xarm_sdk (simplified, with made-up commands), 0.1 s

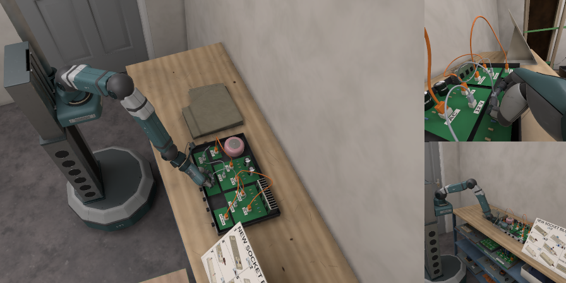R 545 -503 35, 75 -8 -66, -4 -100 7, 1, tips 18 35 106, 18 58 108, 7 45 63. Base. Camera 324 -1172 1410, 17 53 -83, 95 -31 0
arm.set_servo_cartesian([545.4, -503.3, 35.1, 173.6, -48.4, 2.6])
arm.set_gripper_position(10)
arm.move_thumb(18.4, 35.5, 106.4)
arm.move_index(18.4, 57.9, 108.3)
arm.move_middle(6.6, 45.4, 62.9)
base.move(0.0, 0.0, 0.0)

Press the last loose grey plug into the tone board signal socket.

arm.set_servo_cartesian([544.4, -503.0, 27.9, 173.9, -48.2, 2.4])
arm.set_gripper_position(0)
arm.move_thumb(21.2, 61.4, 86.3)
arm.move_index(24.5, 32.9, 88.3)
arm.move_middle(6.6, 45.5, 62.8)
